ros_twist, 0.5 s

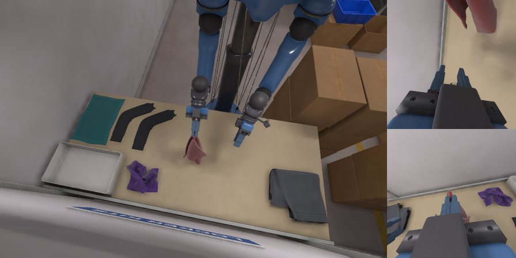R 586 -244 421, 86 -3 -51, -6 -100 -5, 4. L 580 -39 355, 57 -24 -79, -78 13 -61, 32. Base. Camera 909 -224 1186, -41 -3 -91, -9 100 0

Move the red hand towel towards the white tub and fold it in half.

right_twist: {linear: {x: 0.000, y: 0.000, z: 0.000}, angular: {x: 0.00, y: 0.00, z: 0.00}}
right_gripper: {position: 0.000}
left_twist: {linear: {x: -0.011, y: 0.019, z: -0.073}, angular: {x: -0.53, y: 0.43, z: 0.11}}
left_gripper: {position: 0.047}
cmd_vel: {linear: {x: 0.000, y: 0.000}, angular: {z: 0.000}}
